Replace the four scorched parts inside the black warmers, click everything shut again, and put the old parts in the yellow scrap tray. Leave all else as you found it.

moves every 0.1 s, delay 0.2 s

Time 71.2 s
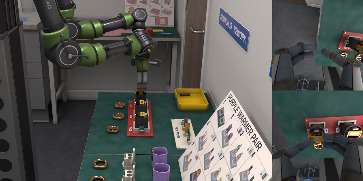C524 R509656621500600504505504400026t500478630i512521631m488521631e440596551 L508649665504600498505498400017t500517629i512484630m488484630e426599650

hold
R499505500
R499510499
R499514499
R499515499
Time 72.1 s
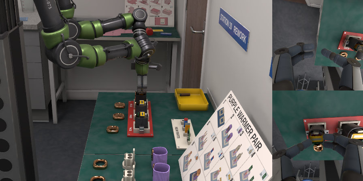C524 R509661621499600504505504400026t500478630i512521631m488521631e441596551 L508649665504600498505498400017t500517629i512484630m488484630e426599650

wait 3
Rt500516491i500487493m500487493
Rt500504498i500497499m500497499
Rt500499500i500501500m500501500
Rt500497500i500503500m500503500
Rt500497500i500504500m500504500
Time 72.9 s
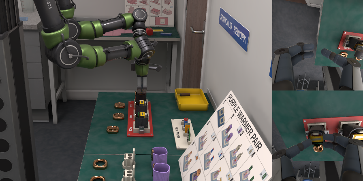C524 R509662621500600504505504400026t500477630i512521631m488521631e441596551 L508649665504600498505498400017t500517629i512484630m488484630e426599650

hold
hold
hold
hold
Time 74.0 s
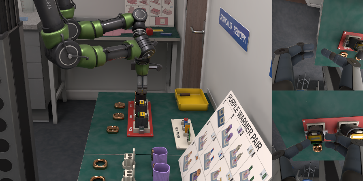C524 R510660619500600504505504400033t500474630i512525631m488525631e440597550 L508649665504600498505498400017t500517629i512484630m488484630e426599650

R500512494
R499513497
R499514498
R499515497
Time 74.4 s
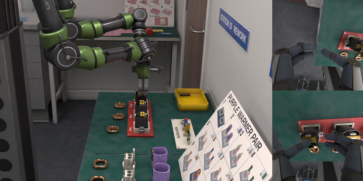C524 R511662616500600504505504400033t500475629i512525631m488525631e440597549 L508649665504600498505498400017t500517629i512484630m488484630e426599650

R499516497
R499515496498500500500t500498504
R499510496t500497505
R499499495t500496506
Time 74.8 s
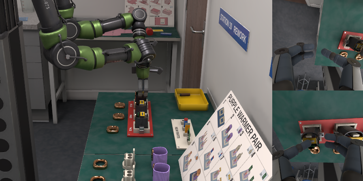C524 R510663617500600506505506400031t500476626i512525631m488525631e440597549 L508649665504600498505498400017t500517629i512484630m488484630e426599650

R499491495
R499491496t500496506
R499493498
L498498500500500499500
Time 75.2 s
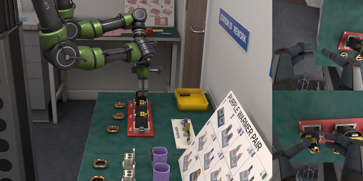C524 R510662616500600505505505400033t500474629i512525631m488525631e439597549 L508649665504600498505498400017t500517629i512484630m488484630e426599650

Rt500501499 L498499500
Rt500502497
Rt500502497
R500497498 Lt500506500i500494500m500494500
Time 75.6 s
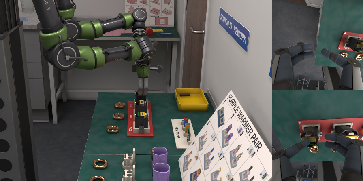C524 R511661616500600504505504400036t500472633i512525631m488525631e439597549 L508649665505600498505498400017t500517629i512484630m488484630e426599649

R500489493 Lt500508500i500492500m500492500
R499481482 L499499499
R499478463
R499480445500501500500 L498499496
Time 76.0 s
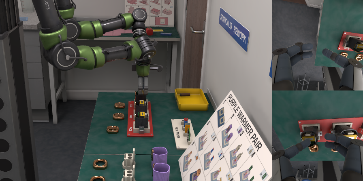C524 R511660615500600503505503400034t500474630i512525631m488525631e439597548 L508649666505600498505498400026t500522629i512479631m488479630e426599650

R499485430 L499500487
R499490421500502499500 L500500474
R499493417 L500501458
R499495415499502499500 L500502444500501501500
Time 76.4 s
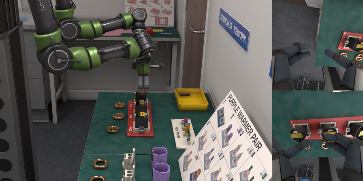C524 R511654601500600504504504400034t500474630i512525631m488525631e433598543 L508649665505600498505498400032t500525629i512476631m488476630e426599649

R499495415499502499500 L500503432
R499496415499502499500 L500503426499501501500
R499495415499502499500 L500503422
R499496415499502499500 L500504421499501501500
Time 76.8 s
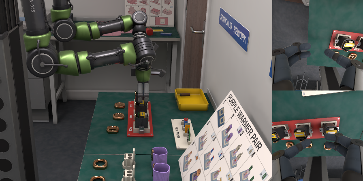C524 R511652574501600504502504400034t500474630i512525631m488525631e425599538 L509650649504600498504498400033t500525629i512476631m488476630e422599648

R499495417499502499500 L500504421
R499496421 L500504421499501501500
R500496430 L500503421
R500497440498501500500 L500503420498501501500
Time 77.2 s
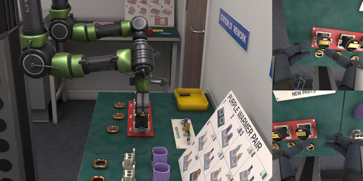C524 R510650548503600504500504400034t500474630i512525631m488525631e423599537 L509651625502600498504498400033t500525629i512476631m488476630e421599648

R499497453 L500503420
R499498466 L500503421498501501500
R499498480 L500503424
L500503429
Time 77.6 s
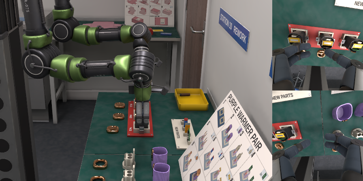C524 R511649528503600504499504400034t500474630i512525631m488525631e427599535 L509653600501600498503498400033t500525629i512476631m488476630e426599646

L500504437499501500500
L500505448
L499508464
L499509478
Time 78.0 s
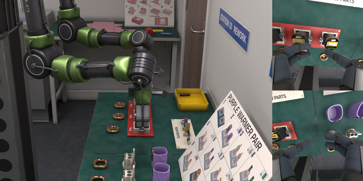C524 R510649522503600503499503400034t500474630i512525631m488525631e428599535 L509654577500600497502497400033t500525629i512476631m488476630e434598640

L499507490
hold
hold
hold
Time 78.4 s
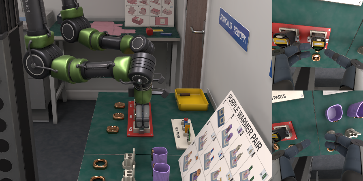C524 R510649522503600503499503400034t500474630i512525631m488525631e428599535 L509657567500600497501497400033t500525629i512476631m488476630e438597636

L499500501
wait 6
R499499502
L499500502
hold
hold
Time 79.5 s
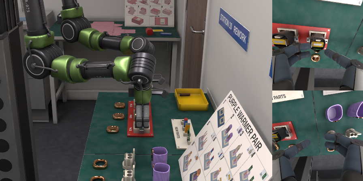C524 R510649522503600503499503400034t500474630i512525631m488525631e428599535 L509657567500600497501497400033t500525629i512476631m488476630e438597636

L499499501
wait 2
Rt500506500i500494500m500494500 L500506501
Rt500512500i500488500m500488500 L500512501
Rt500505500i500497500m500497500 L500515501
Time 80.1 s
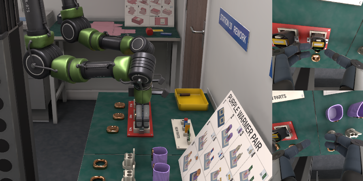C524 R510649523503600503499503400034t500474630i512525631m488525631e428599535 L509657567500600497501497400033t500525629i512476631m488476630e438597636

Rt500507497i500495498m500495498 L499514501
Rt500504500i500496500m500496500 L499510500
Rt500506497i500495498m500495498
Rt500513492i500489495m500489495
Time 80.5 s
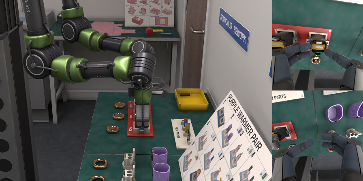C524 R510649523503600503499503400016t500484629i512517630m488517630e428599535 L510662567500600497501497400033t500525629i512476631m488476630e439597636

Rt500502500i500499500m500499500 L499500501
Rt500506497i500495498m500495498
Rt500494505i500503503m500503503
Lt500496500i500504500m500504500
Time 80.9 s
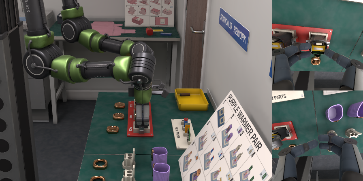C524 R510649523503600503499503400000t500493624i512509628m488509628e428599535 L510663567500600497501497400033t500525629i512476631m488476630e439597635

Lt500495500i500505500m500505500
Li500505500m500505500
Lt500500501i500505500m500505500
Lt500497499i500502499m500502499
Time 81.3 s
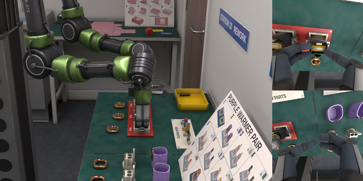C524 R510649523503600503499503400007t500488629i512512630m488512630e428599535 L510663567500600497501497400027t500522629i512479631m488478630e439597636

Lt500489494i500507496m500507496
Lt500481488i500513493m500513493
Lt500476483i500518490m500518490
hold
Lt500476483i500519490m500519490
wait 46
L499497501
L499494501
L499488500
L499480500i500519489
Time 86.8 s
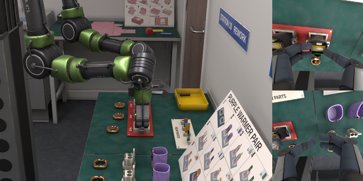C524 R510649523503600503499503400008t500487629i512512630m488512630e428599535 L510663567500600497501497400026t500522629i512479631m488479631e439597636

L499473501
L499471501
L500470501
L500471502
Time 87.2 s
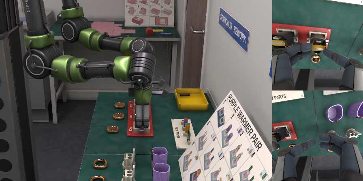C524 R510649523503600503499503400008t500487629i512512630m488512630e428599535 L510658567500600497501497400026t500522629i512479631m488479631e438597636

L499471507
R499500503 L497472516
R499500510500499500500 L495477534
R498501520500497501500 L493484552
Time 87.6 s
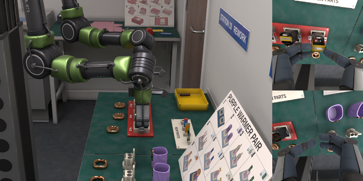C524 R511649523503600503499503400008t500487629i512512630m488512630e428599535 L510649568500600497501497400026t500522629i512479631m488479631e438597636

R498503534500494503500 L491491567500499499500
R498505546500490505500 L490496575
R498506556500486507500 L489498578
R499507562500483508500 L489499579501499499500
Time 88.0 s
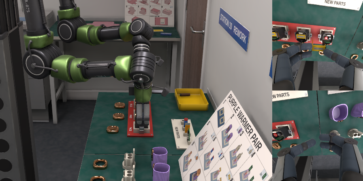C524 R510650527502600503501503400008t500487629i512512630m488512630e427599535 L508643581501600496501496400026t500522629i512479631m488479631e432599642

R498507563500482509500 L489500578501498498500
R498507561499483508500 L490500579
R497508554499487507500 L489500579501498498500
R498509546499490505500 L489500579
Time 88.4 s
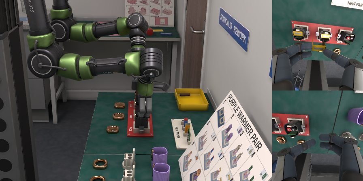C524 R510652546493600502517503402008t500487629i512512630m488512630e431599536 L505642606502600496503496400026t500522629i512479631m488479631e421599648

R498511532500494503500 L489500576501499499500m500519489
R499511520 L490500573501499499500
R499509510501498501500 L491500565501499499500
L493500555
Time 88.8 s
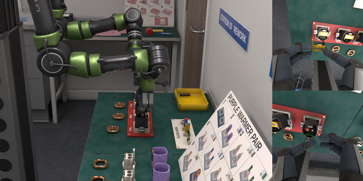C524 R510655561486599499530503405008t500487629i512512630m488512630e436598538 L503642631504600496504496400026t500522629i512479631m488479631e414599647

L494500543
L496500532
L497500520
hold
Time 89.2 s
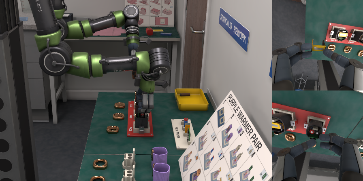C524 R510657564485599499531504405008t500487629i512512630m488512630e437598539 L500642649505600496505496400026t500522629i512479631m488479631e414599645

L499499504t500476484
hold
hold
hold
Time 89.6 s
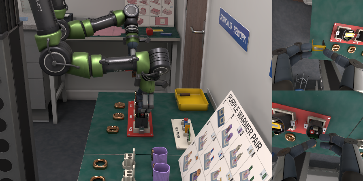C524 R510657564485599499531504405008t500487629i512512630m488512630e437598539 L500643654505600497505496400026t500522629i512479631m488479631e415599645

hold
hold
hold
hold
hold
R499500499 L499499499
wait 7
R499506499
R500513499500499499500
R500517499
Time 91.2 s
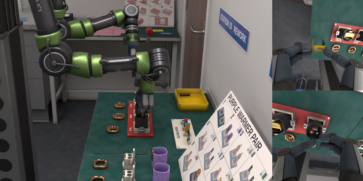C524 R509657564485599499531504405008t500487629i512512630m488512630e437598539 L500642654505600497505497400026t500522629i512479631m488479631e415599645

R500517499
R499512499
hold
R499502500
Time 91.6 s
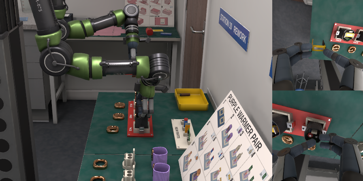C524 R510662563486599499532504405008t500487629i512512630m488512630e438598539 L500642654505600497505497400026t500522629i512479631m488479631e415599645

hold
hold
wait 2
Rt500505500i500495500m500495500
hold
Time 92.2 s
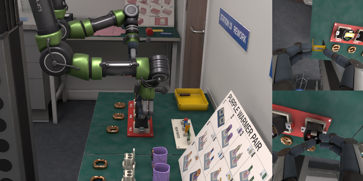C524 R510664563486599499532504405008t500487629i512512630m488512630e438598539 L500642654505600497505497400026t500522629i512479631m488479631e415599645

Rt500505500i500495500m500495500
Rt500499499i500500499m500495500
Rt500504497i500497498m500499499
Rt500507495i500494496m500498497
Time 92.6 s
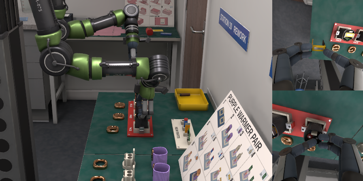C524 R510663564486599499532504405003t500489630i512511632m488508630e438598539 L500642654505600497505497400026t500522629i512479631m488479631e415599645

Rt500509495i500493497m500497497
Ri500492496
hold
hold
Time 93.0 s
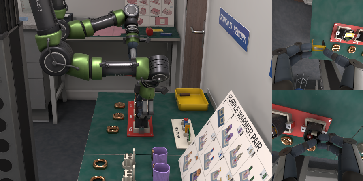C524 R510663564486599499532504405001t500489629i512511631m488504628e438598539 L500642654505600497505497400026t500522629i512479631m488479631e415599645

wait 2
R499494499
R499487499
R499477499t500507496i500492496m500501501
R499469500t500504498i500494497m500503502
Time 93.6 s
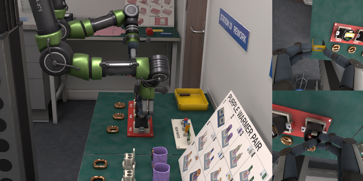C524 R510663563486599499532503405000t500490629i512511631m488503628e438598539 L500642654505600497505497400026t500522629i512479631m488479631e415599645

R499466500t500503498
R500467501
R504468505501501500500
R510470512502503500500
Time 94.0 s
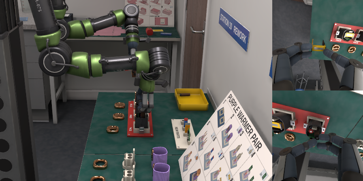C524 R510655563486599499532503405001t500490629i512511632m488505629e437598539 L500642654505600497505497400026t500522629i512479631m488479631e415599645

R521475524504508499500
R531481535506512499500
R538488543509516498500
R541495547510519496500
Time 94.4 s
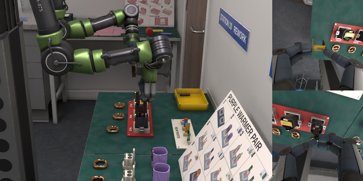C524 R512646567486599501529505405001t500490630i512511632m488505629e439598539 L500642654505600497505497400026t500522629i512479631m488479631e415599645

R541501547511522495500
R541505547512524494500t500504497i500493496m500500499
R540509546512524493500t500505497m500499499
R540512546512525491500t500506497i500492496
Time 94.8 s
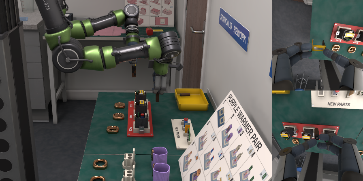C524 R525643581491599512511514402001t500490630i512511632m488505629e447596542 L500642654505600497505497400026t500522629i512479631m488479631e415599645

R540515546512524490500t500507496i500491495m500498499
R540517546511524490500m500498499
R540520546510523490500
R539521545508522490500i500490494
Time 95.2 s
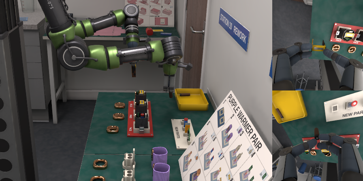C524 R540647598505596527484528405001t500490629i512511632m488504628e451594545 L500642654505600497505497400026t500522629i512479631m488479631e415599645

R537521543507519491500t500508496m500499500
R533520539505516492500
R528517532504512494500
R522513525502509495500
